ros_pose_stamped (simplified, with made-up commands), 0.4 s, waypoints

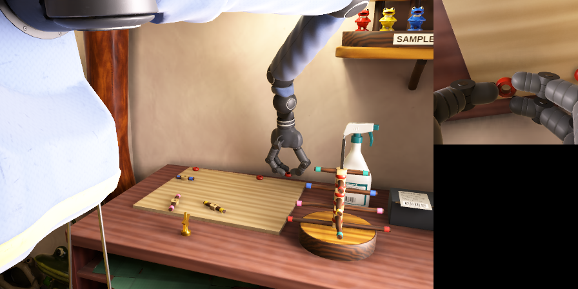R 967 -245 55, 17 -4 -98, 18 98 -1, 13, tips 0 -20 159, 15 16 160, -15 15 160. Base. Camera -331 -591 524, 87 42 -27, 43 -90 0
pose: {position: {x: 0.9666, y: -0.2448, z: 0.0548}, orientation: {x: 0.089, y: 0.992, z: -0.013, w: 0.088}}
gripper: {position: 0.0126}
thumb: {thumb_x: 0.0000, thumb_y: -0.0196, thumb_z: 0.1588}
index: {index_x: 0.0152, index_y: 0.0156, index_z: 0.1604}
middle: {middle_x: -0.0152, middle_y: 0.0153, middle_z: 0.1601}
base: {forward: 0.0000, left: 0.0000, turn_left: 0.000}

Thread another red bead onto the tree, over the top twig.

pose: {position: {x: 0.9098, y: -0.2796, z: 0.1146}, orientation: {x: 0.048, y: 0.993, z: -0.016, w: 0.105}}
gripper: {position: 0.0099}
thumb: {thumb_x: 0.0000, thumb_y: -0.0181, thumb_z: 0.1581}
index: {index_x: 0.0152, index_y: 0.0139, index_z: 0.1595}
middle: {middle_x: -0.0152, middle_y: 0.0140, middle_z: 0.1597}
